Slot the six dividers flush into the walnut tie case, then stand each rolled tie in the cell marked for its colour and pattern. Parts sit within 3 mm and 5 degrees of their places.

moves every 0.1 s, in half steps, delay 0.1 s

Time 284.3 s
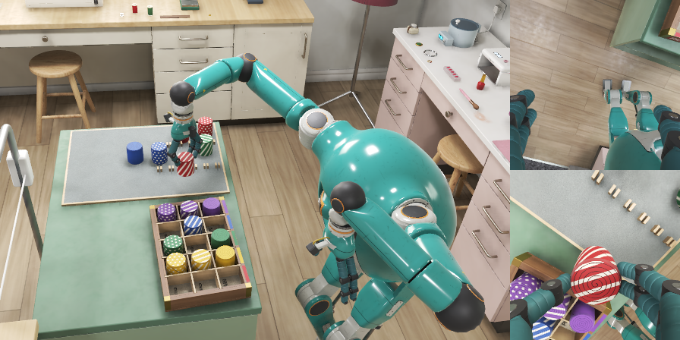C539 R460777590501600502565498576047t500468645i512531646m488532646e499728648 L557752462499600500456499590126t500575645i512426647m488426647e610720415

R526500392
R524500391500502500500
R526500392499504501500
R526500392
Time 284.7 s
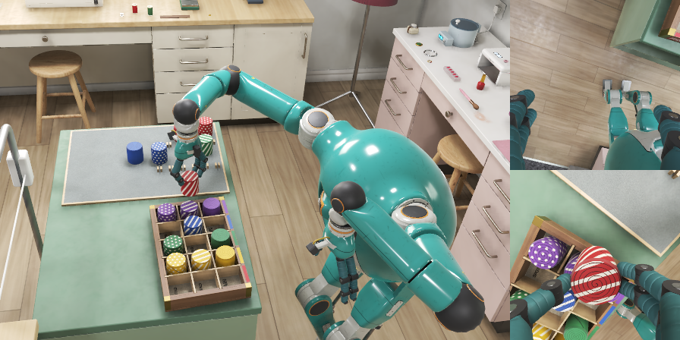C539 R465777566501600502566498575047t500468645i512531646m488532646e487732632 L557752462499600500456499590126t500575645i512426647m488426647e610720415

R526500392499502499500e463506406
R524500391500504500500e470502405
R524500391e477498401
R526500392500502500500e483502396
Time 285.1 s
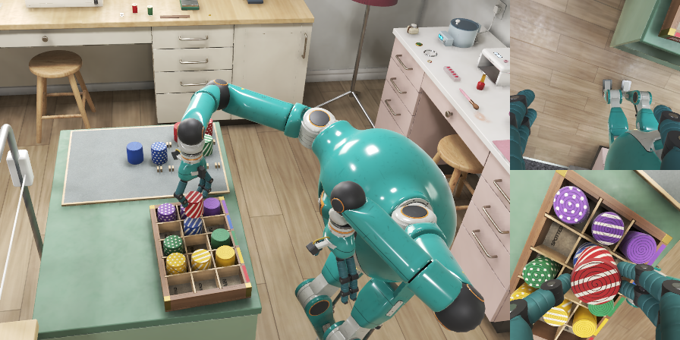C539 R470777543501600501568498573047t500468645i512531646m488532646e480733611 L557752462499600500456499590126t500575645i512426647m488426647e610720415

R526500392499504499500
R526500392
R524498391499504501500
R526500392
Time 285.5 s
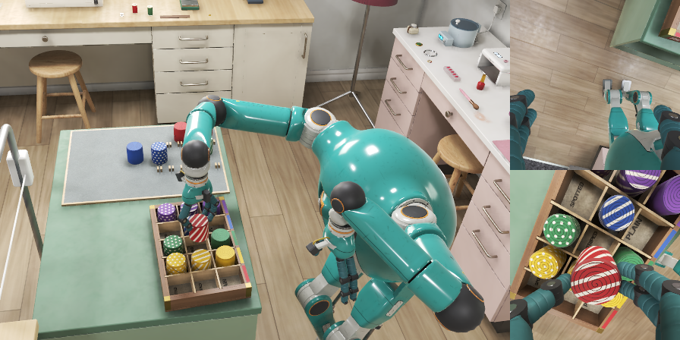C539 R475777519502600501570498572047t500468645i512531646m488532646e479733588 L557752462499600500456499590126t500575645i512426647m488426647e610720415

R525500395499502501500
R522508409
R517520433499502501500
R509522459
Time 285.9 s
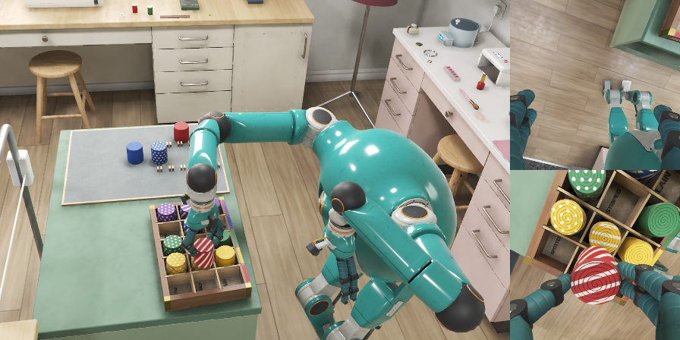C539 R480778498501600501571498570047t500468645i512531646m488532646e484734569 L557752462499600500456499590126t500575645i512426647m488426647e610720415

hold
R500502497499500499500
hold
hold
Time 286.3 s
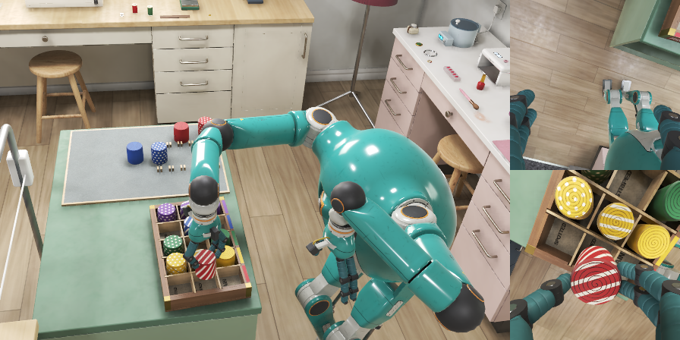C539 R481780495501600501572498570047t500468645i512531646m488532646e485735567 L557752462499600501456499590126t500575645i512426647m488426647e610720415

R501522501499500501500
R501544501
R500554500
R501550499
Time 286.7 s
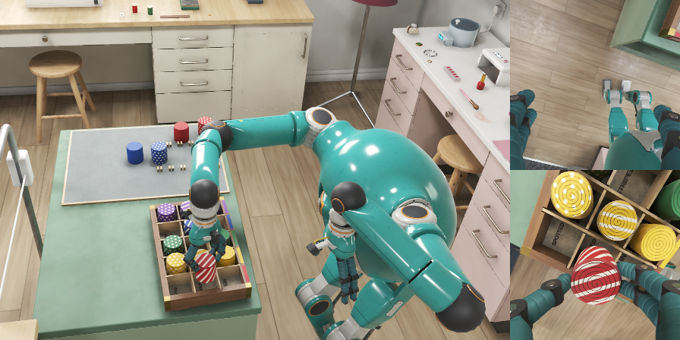C539 R481786495501600500572499570047t500468645i512531646m488532646e484739568 L557752462499600501456499590126t500575645i512426647m488426647e610720415

R501546499
R500540500
R500532500
R500524500
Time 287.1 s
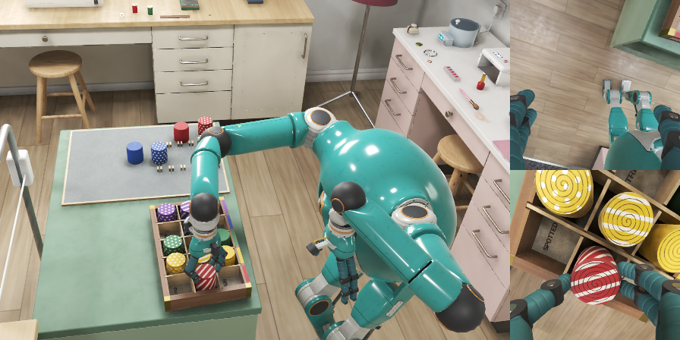C539 R481796495501600501571499570047t500468645i512531646m488532646e483743568 L557752462499600501456499590126t500575645i512426647m488426647e610720415

R500514500
hold
hold
Rt500508498i500494499m500494499
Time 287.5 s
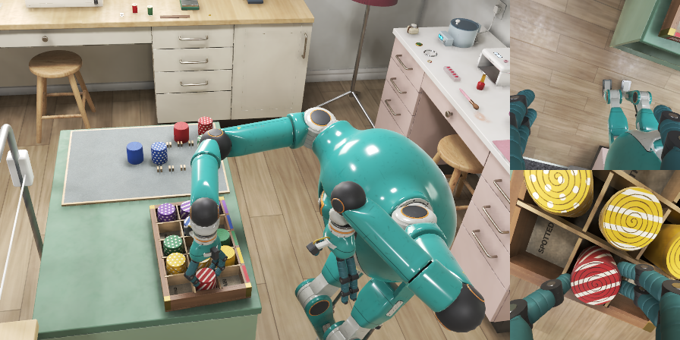C539 R481798495501600500571499570049t500466645i512532647m488533647e483744568 L557752462499600501456499590126t500575645i512426647m488426647e610720415

Rt500501500i500500501m500500501
Rt500499500i500502500m500502500
Rt500497500i500503500m500503500
Rt500497500i500503500m500503500
Rm500502500
Ri500502500
Rt500499500
R500482500m500501500
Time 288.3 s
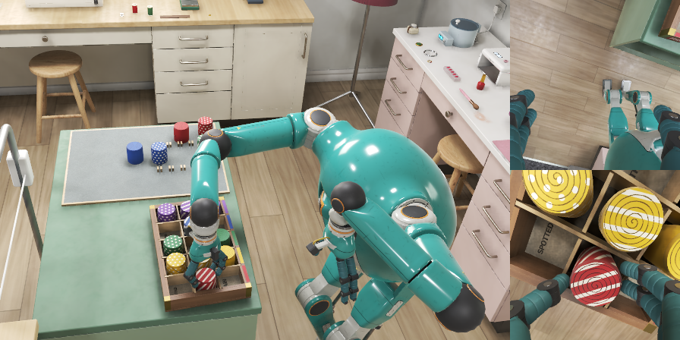C539 R481798495501600500571499570055t500463645i512536647m488536647e483744569 L557752462499600501456499590126t500575645i512426647m488426647e610720415

R499450501
R492434521500494500500
R481444553500482500500
R470466582499472499500
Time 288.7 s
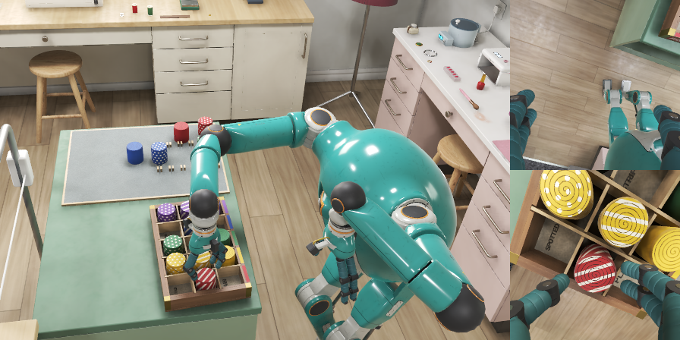C539 R480788498501600500569499572056t500463645i512536647m488536647e482739573 L557752462499600501456499590126t500575645i512426647m488426647e610720415

R463486599499466499500
R462498603499462499500
R463502605499462496500
R463502605499464496500
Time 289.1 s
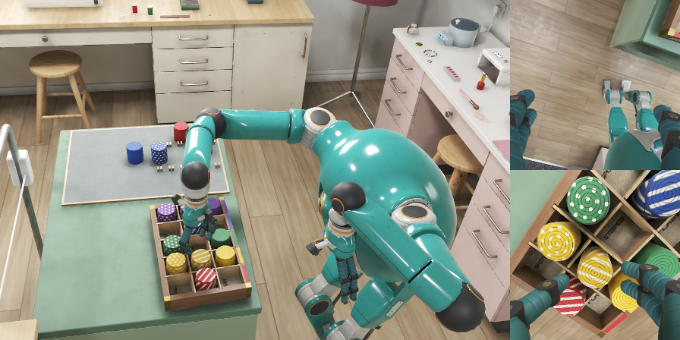C539 R472785519502600499548500588056t500463645i512536647m488536647e478739595 L557752462499600501456499590126t500575645i512426647m488426647e610720415

R462502603500464497500
R462500603500462497500e510492591
R463500605502462496500
R462500606500464497500
